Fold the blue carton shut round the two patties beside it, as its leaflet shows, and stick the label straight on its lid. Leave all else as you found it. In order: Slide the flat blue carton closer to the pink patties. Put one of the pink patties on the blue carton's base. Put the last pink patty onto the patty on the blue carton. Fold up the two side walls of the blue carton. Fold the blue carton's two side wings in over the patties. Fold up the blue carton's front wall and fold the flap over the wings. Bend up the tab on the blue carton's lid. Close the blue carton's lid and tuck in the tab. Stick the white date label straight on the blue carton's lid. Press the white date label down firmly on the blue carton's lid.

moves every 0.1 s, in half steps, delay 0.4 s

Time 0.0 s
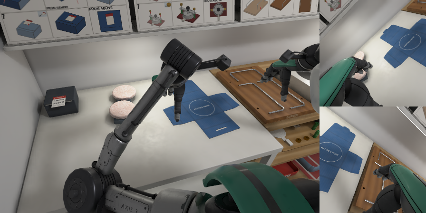C539 R602599399499600500483499599096t515488623i521606624m504606625r487607622l472604602e665609354 L511591366499600500516500401096t515512623i521394624m504394625r487393622l472396602e465601306

hold
Lm500502500
Li498500500m500519499r500511501l500502501
Li496500500m500544485r500542494l502524507
Li495500500m502554462r502563467l506554496
Lm502539457r503549448l507560468
Li498500500m502516470l504537455
Ll501509467
Lm500501494l500498486
Li500501500m500500496r500500495l501499494
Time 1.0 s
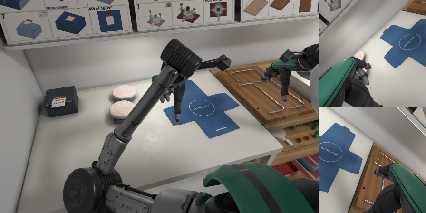C539 R602599399499600500483499599096t515488623i521606624m504606625r487607622l472604602e665609354 L511591366499600500516500401073t515512623i516395624m506452590r489458589l477452596e465601306

L499512523503502495500t500494502i500506502m500500497e492496488
L497530559505504488500t500489501i500511501e483488474
L496542583507506483500t500489501i500515498l500500499e489496478
R500498500 L496544589509506482500t500490499i500511495e502514493
L496546589509506482500t500491495i500510488
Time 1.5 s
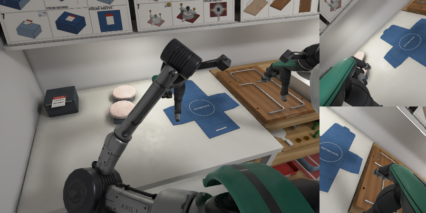C539 R602599399499600500483499599096t515488623i521606624m504606625r487607622l472604602e665609354 L511592366500600500516500401071t515512623i515396624m506456575r490460568l479461561e465601306

L496546589509506481500t500489489i501511485
L496548589511504480500t500488484i501511488
L496548589511504482500t501491487i501510494
L496546589509506482500t501489493i500502499
L496546589509506482500t501493498i500501500
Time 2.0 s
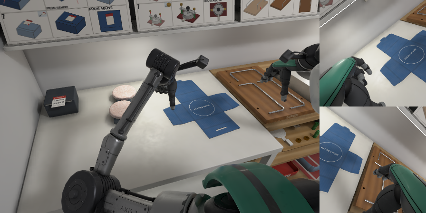C539 R602599399499600500483499599096t515488623i521606624m504606625r487607622l472604602e665609354 L511603389515599505510503401042t516494622i516417616m506456574r490460566l479461560e465603304

L497534566509504487500t500494498i501508498m500500499r500499499l500500499
L499516530t500501499i501503500m500501500r500499500l500501500
Lt500499500m500501500
Lt500500499i500502500l500500501
Lt501490497i502511496m500500498r500500498l500499498
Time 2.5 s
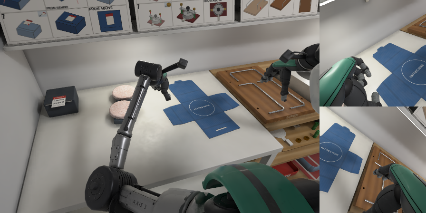C539 R602599399499600500483499599096t515488623i521606624m504606625r487607622l472604602e665609354 L510615413532594510506508401022t517478607i517427608m506456574r490460566l479461560e472611311

Lt500499500i499499500m500499500r500501500l500499500
Lr500500501 B501501501
Ll500500501 B503509506
Lt500502501 B507523514
B511537522
